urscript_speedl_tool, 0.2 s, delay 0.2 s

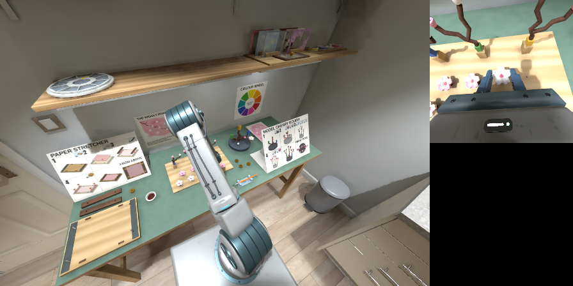R -72 744 608, -29 75 59, 90 1 43, 39. Camera 811, 0 69 73, 100 0 0

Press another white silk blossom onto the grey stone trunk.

speedl(in_tool([0.064, 0.219, -0.018, -0.33, 0.00, 0.38]), a=5)
rq_move(188)
